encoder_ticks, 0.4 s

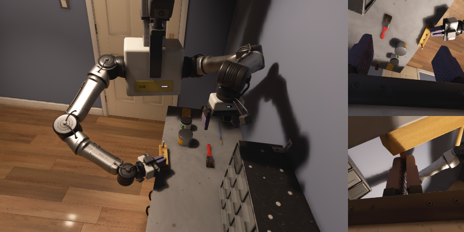R joints 66 30 -90 83 -16 58 -104, 480 4 62, -41 91 -8, -91 -41 0, 6. L joints 123 24 -107 69 119 -98 42, 599 166 374, 0 0 -100, 0 -100 0, 94. Torso joints 505. Base. Camera 1102 -111 817, -77 18 -62, 17 98 8
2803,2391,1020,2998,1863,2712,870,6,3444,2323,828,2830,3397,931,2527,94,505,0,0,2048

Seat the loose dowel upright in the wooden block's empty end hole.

2790,2385,1021,2982,1858,2719,859,0,3444,2322,828,2829,3397,931,2527,94,505,0,0,2048
